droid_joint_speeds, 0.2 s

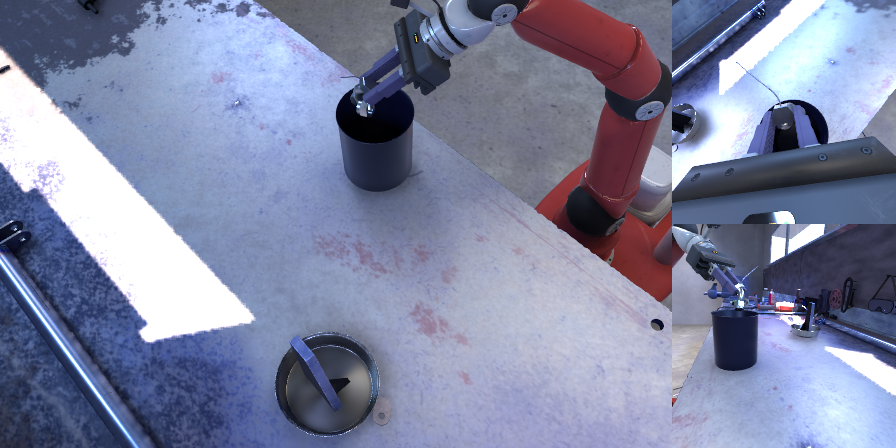R joints 10 -2 -26 55 -2 77 1, 419 -276 1085, 61 -46 -65, -61 -79 0, 27. Torso joints 178. Camera 851 208 1823, -28 -41 -87, -73 68 -9

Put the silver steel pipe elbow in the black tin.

[-0.04, -0.15, 0.08, 0.34, -0.14, -0.21, 0.08, 1.00, 0.000]
